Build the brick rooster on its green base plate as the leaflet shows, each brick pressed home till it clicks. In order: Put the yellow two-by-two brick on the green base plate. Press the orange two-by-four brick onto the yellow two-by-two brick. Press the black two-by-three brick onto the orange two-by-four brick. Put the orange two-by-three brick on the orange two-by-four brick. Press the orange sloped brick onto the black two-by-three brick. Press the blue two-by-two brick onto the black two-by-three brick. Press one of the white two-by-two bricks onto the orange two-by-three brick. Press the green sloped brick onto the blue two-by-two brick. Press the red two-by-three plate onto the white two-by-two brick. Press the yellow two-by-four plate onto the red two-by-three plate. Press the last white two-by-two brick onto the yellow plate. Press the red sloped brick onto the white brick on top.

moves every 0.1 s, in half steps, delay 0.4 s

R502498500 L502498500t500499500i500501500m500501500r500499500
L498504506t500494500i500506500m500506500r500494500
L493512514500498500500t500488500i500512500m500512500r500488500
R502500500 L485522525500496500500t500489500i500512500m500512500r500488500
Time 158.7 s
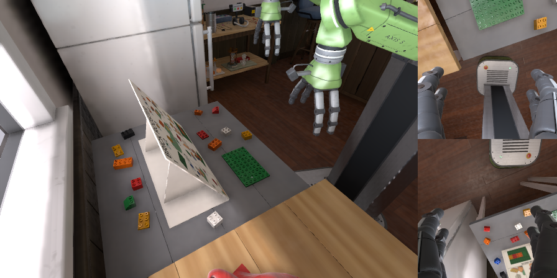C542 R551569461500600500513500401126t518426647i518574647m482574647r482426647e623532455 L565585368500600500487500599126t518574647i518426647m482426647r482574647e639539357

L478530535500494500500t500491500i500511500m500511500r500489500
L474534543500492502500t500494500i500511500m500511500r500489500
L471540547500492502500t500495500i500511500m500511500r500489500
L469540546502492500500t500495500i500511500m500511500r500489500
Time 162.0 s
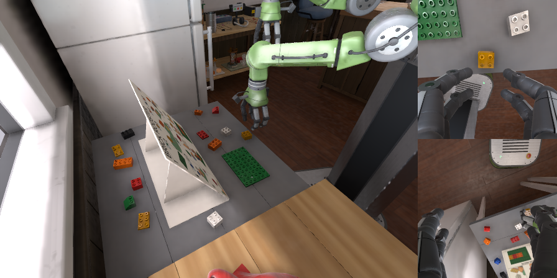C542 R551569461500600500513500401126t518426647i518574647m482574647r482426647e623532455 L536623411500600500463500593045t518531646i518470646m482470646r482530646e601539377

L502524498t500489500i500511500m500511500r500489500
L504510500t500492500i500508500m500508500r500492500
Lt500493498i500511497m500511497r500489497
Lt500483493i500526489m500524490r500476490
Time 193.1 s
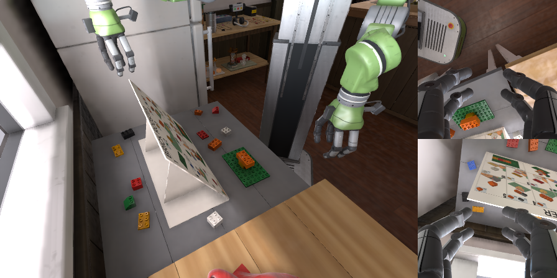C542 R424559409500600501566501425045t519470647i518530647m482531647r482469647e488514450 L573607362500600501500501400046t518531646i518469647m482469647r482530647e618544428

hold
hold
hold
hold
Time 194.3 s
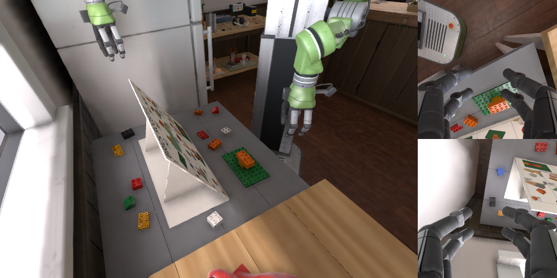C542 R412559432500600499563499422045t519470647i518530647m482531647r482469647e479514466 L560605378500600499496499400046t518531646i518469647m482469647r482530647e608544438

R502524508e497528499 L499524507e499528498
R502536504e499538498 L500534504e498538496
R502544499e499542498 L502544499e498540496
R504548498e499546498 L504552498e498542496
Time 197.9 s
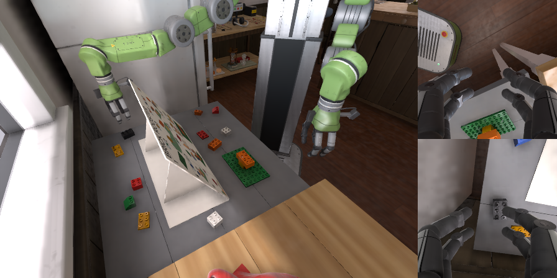C542 R402621421501600500563500422045t519470647i518530647m482531647r482469647e469551458 L583616369499600499497499400046t519531647i518469647m482470646r482531646e614575437

L517500498502500499500
L506500499
hold
hold
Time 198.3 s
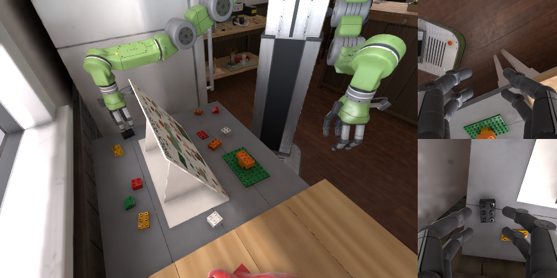C542 R404624417500600500563500422045t519470647i518530647m482531647r482469647e470552457 L594611367501600502497502400046t519531647i518469647m482470646r482531646e616568437

hold
hold
R505498502 L504500503
hold
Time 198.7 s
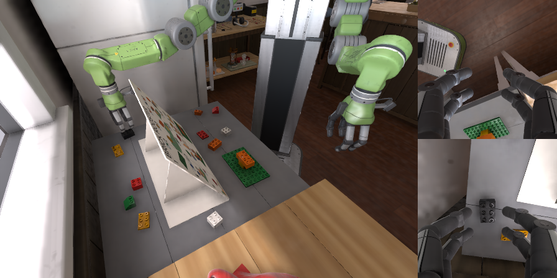C542 R405624417500600500563500422045t519470647i518530647m482531647r482469647e470552457 L595611367501600503497503400046t519531647i518469647m482470646r482531646e616568437

hold
hold
R503514501
R504532500
R504538500
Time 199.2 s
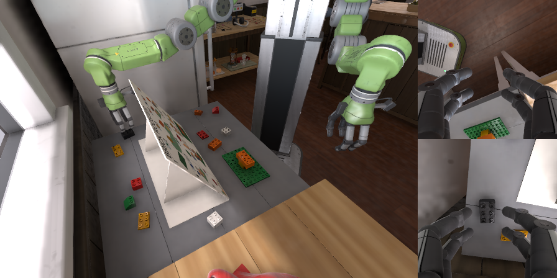C542 R405624417500600500563500422045t519470647i518530647m482531647r482469647e470552457 L595611367501600503497503400046t519531647i518469647m482470646r482531646e616568437

R503538501t500503500i500497500m500497500r500504500 L503500501
R503530501t500509500i500491500m500491500r500509500
R503520501t500512500i500488500m500488500r500513500
R503508501t500503499i500495499m500495499r500506499
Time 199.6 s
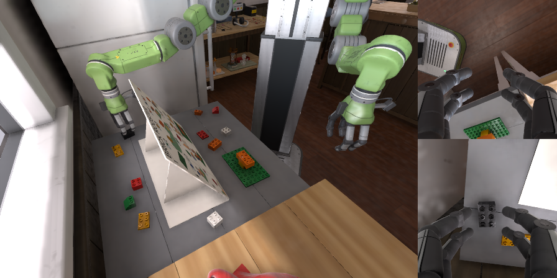C542 R405630417501600500563500422045t519470647i518530647m482531647r482469647e469551456 L595611367501600503497503400046t519531647i518469647m482470646r482531646e616568437

Rt500512496i500482494m500482494r500519494
Rt500522490i500467484m500468485r500532484
R504498503t500530486i500459478m500460478r500540477
Ri500460478
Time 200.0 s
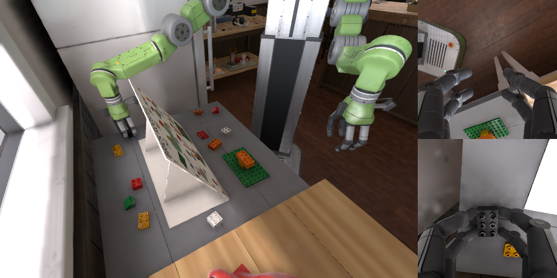C542 R405636416500600500563500422029t519477647i518523647m482523647r482478647e467548455 L595611367501600503497503400046t519531647i518469647m482470646r482531646e616568437

R504494503t500528486
R504482503
R504466503
R507440505
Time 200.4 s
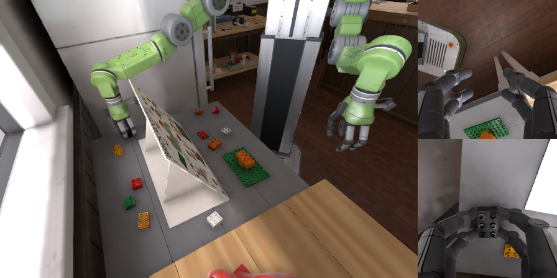C542 R405636417500600500563500422025t519480646i518521646m482521646r482480646e467548455 L595611367501600503497503400046t519531647i518469647m482470646r482531646e616568437

R513418512
R516400519500498500500
R519390524
R519394524502498499500
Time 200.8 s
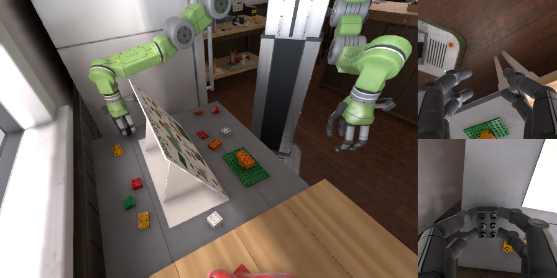C542 R405629417500600500563500422025t519480646i518521646m482521646r482480646e470553457 L595611367501600503497503400046t519531647i518469647m482470646r482531646e616568437

R518406522
R516416519
R515424517501498497500
R512426516
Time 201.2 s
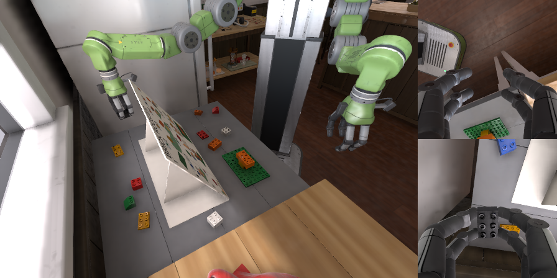C542 R409607421499600500564500423025t519480646i518521646m482521646r482480646e475556460 L595611367501600503497503400046t519531647i518469647m482470646r482531646e616568437

R513428518502498499500
R526432525502496499500
R540440531500492500500
R563468536500486500500
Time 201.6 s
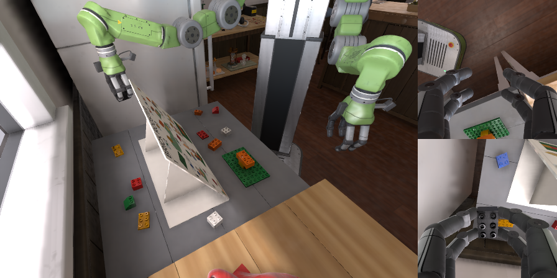C542 R411590425500600500565500424025t519480646i518521646m482521646r482480646e476551462 L595611367501600503497503400046t519531647i518469647m482470646r482531646e616568437

R585496536501480497500
R598518523503474496500
R606530503504470498500
R609536481502466499500
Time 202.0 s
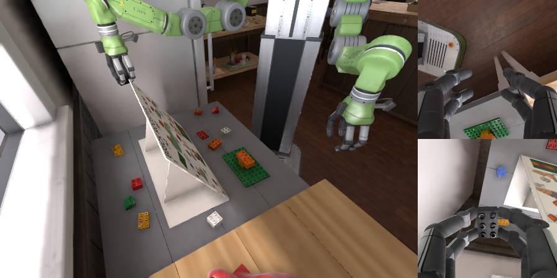C542 R419579431499600499569500428025t519480646i518521646m482521646r482480646e483545467 L595611367501600503497503400046t519531647i518469647m482470646r482531646e616568437

R609538464501464497500
R607538451501464497500
R605538446501466497500
R602538440501466497500
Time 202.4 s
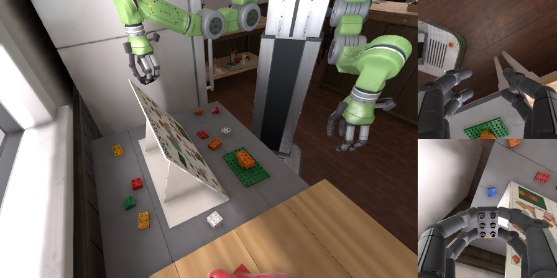C542 R441584432499600500583501444025t519480646i518521646m482521646r482480646e501551473 L595611367501600503497503400046t519531647i518469647m482470646r482531646e616568437

R598536438501466497500
R597534434499468498500
R595534430499468498500
R591534428499468498500
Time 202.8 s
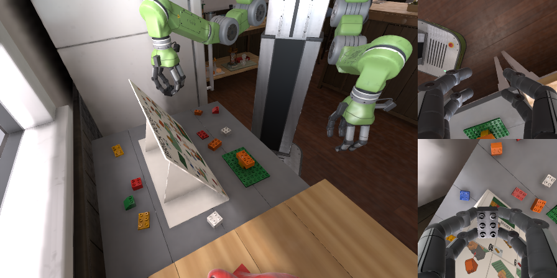C542 R464592420499600500594501467025t519480646i518521646m482521646r482480646e512557473 L595611367501600503497503400046t519531647i518469647m482470646r482531646e616568437

R589532427499468498500
R588534425497468499500
R586532421497468499500
R585532420497468499500
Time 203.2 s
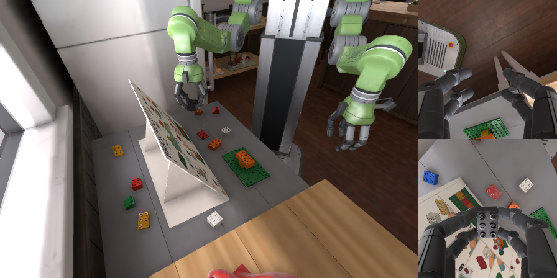C542 R484600405500600501600501490025t519480646i518521646m482521646r482480646e518563469 L595611367501600503497503400046t519531647i518469647m482470646r482531646e616568437

R585532420497468499500
R585534420497466499500
R582532421497468499500
R571528431497472499500
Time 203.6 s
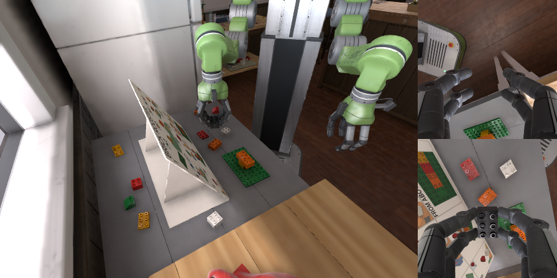C542 R505608386500600501598500518025t519480646i518521646m482521646r482480646e521567459 L595611367501600503497503400046t519531647i518469647m482470646r482531646e616568437

R557522445497478499500
R543516461497484499500
R527508473497488499500
R513504487
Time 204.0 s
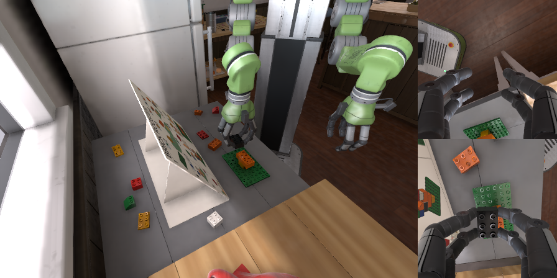C542 R520615371500600501593500537025t519480646i518521646m482521646r482480646e527566446 L595611367501600503497503400046t519531647i518469647m482470646r482531646e616568437

hold
hold
hold
hold
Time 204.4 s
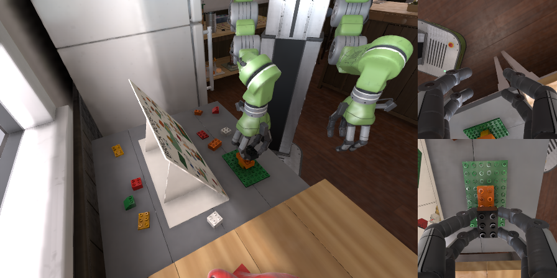C542 R527617365500600500589500545025t519480646i518521646m482521646r482480646e529565441 L595611367501600503497503400046t519531647i518469647m482470646r482531646e616568437

hold
R496498502
hold
R497500504i500460477r500538479
hold
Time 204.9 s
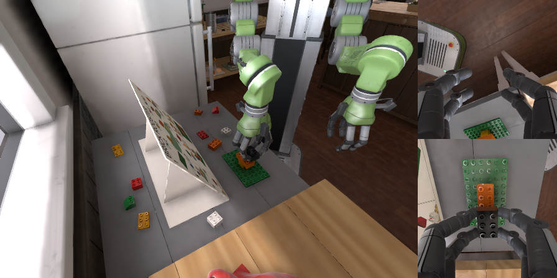C542 R527617364500600500589500545025t519480646i518521646m482521646r482480646e529565441 L595611367501600503497503400046t519531647i518469647m482470646r482531646e616568437

R499498503
R499500503
R498512501
R497522499503500501500
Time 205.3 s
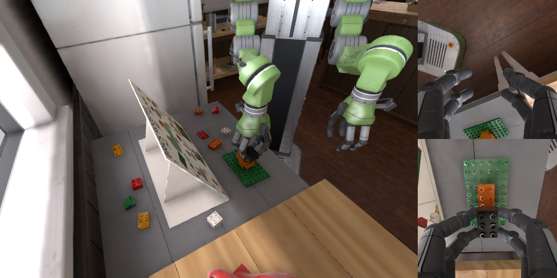C542 R526618365500600500589500545025t519480646i518521646m482521646r482480646e529565441 L595611367501600503497503400046t519531647i518469647m482470646r482531646e616568437

R499522498
R501520502
R500514504
R499510503
R500510504
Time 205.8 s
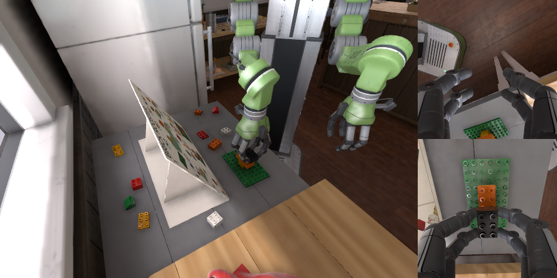C542 R526621364499600501589500545025t519480646i518521646m482521646r482480646e529565440 L595611367501600503497503400046t519531647i518469647m482470646r482531646e616568437

R501512506
R500516509
R498518510
R498518510
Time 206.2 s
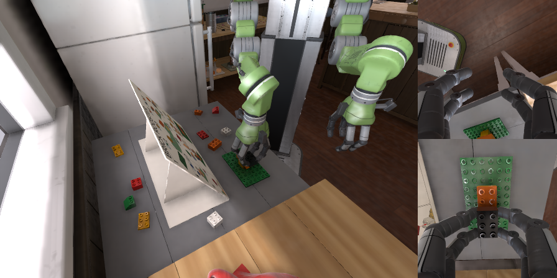C542 R526624364499600501589500545025t519480645i518521646m482521646r482480646e529566441 L595611367501600503497503400046t519531647i518469647m482470646r482531646e616568437

hold
hold
R499508507t500514494i500478491m500479492r500521492
R500504504t500501500i500499500m500499500r500501500
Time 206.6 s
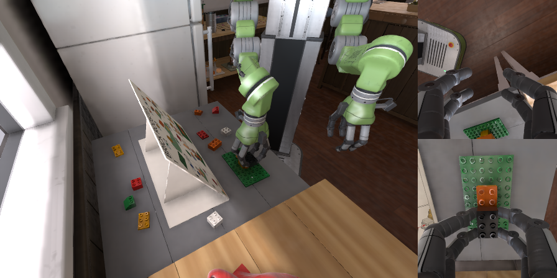C542 R526625364499600500589500545025t519480645i518521645m482521645r482480646e529567441 L595611367501600503497503400046t519531647i518469647m482470646r482531646e616568437

R501502502t500499500i500501500m500501500r500499500
R501500502t500499500i500501500m500501500r500499500
Rt500498500i500501500m500501500r500499500
R499498503t500498500i500502500m500502500r500498500
R499488503t500492500i500507500m500507500r500492500
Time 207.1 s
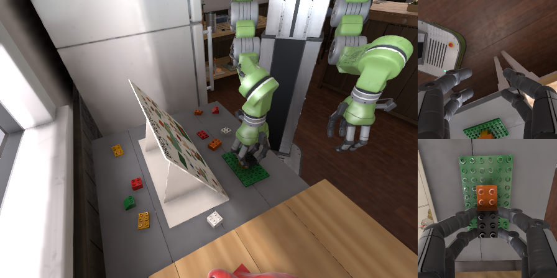C542 R526625364499600501589500545029t519478646i518523646m482523646r482478646e529566441 L595611367501600503497503400046t519531647i518469647m482470646r482531646e616568437

R499476503r500492500
R498466505500502500500
R492460511500510500500
R471468532500532500500t500500501m500501501
R452482555500556500500t500500501
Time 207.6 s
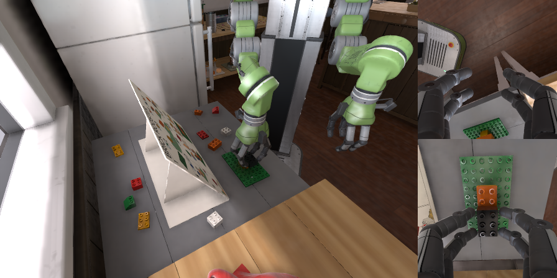C542 R526622364499600501589500545041t519471646i518528646m482528646r482472646e529566441 L595611367501600503497503400046t519531647i518469647m482470646r482531646e616568437

R439500571500572500500
R433512576500580500500
R431522577500582500500
R433528576500580500500
